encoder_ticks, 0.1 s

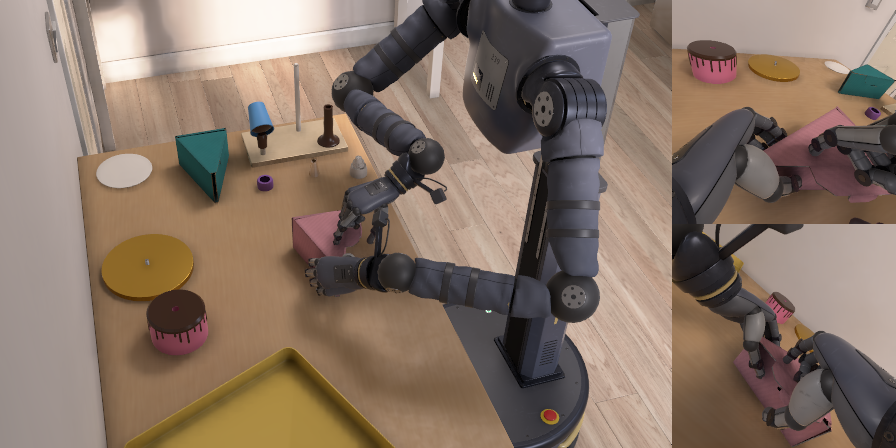R joints 51 7 -93 112 -7 -99 87, 426 98 934, 34 5 -94, 93 13 34, 44, tips 15 6 124, 15 87 126, 6 43 74, -9 40 65, -21 39 59. L joints 11 43 -30 105 74 -38 25, 484 121 899, -11 -75 -65, -99 15 0, 37, tips 15 -17 125, 21 -71 126, 4 -67 125, -13 -62 121, -28 -65 109. Torso joints 765. Base. Camera 840 1375 2167, -21 -72 -66, -96 28 0
2624,2123,988,3323,1972,920,3040,44,15,6,124,15,87,126,6,43,74,-9,40,65,-21,39,59,2173,2542,1704,3239,2890,1615,2338,37,15,-17,125,21,-71,126,4,-67,125,-13,-62,121,-28,-65,109,765,0,0,2048

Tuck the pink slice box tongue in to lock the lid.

2623,2123,1002,3325,1996,919,3031,29,15,18,124,15,75,126,6,43,74,-9,40,65,-21,39,59,2173,2542,1704,3238,2891,1615,2336,22,15,-38,121,21,-57,122,4,-62,123,-13,-62,120,-27,-65,109,765,0,0,2048
